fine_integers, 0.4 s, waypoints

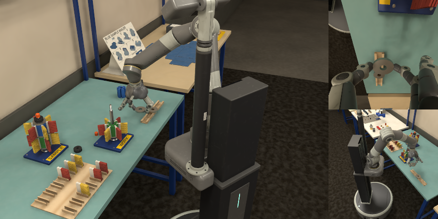R 506 75 97, 17 -21 -96, 84 54 3, 52, tips 0 -39 175, 30 106 171, 0 36 178, -30 106 171. Base. Camera -800 831 986, 70 -49 -51, -58 -82 -1
50581,7495,9679,13884,25338,-1464,5192,0,-3886,17542,3034,10623,17143,0,3636,17758,-3034,10624,17143,0,0,0

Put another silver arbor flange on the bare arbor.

48480,14398,17773,13870,25330,-1592,3704,0,-2360,17166,3034,10879,16964,0,1351,17161,-3034,10888,16958,4,0,0
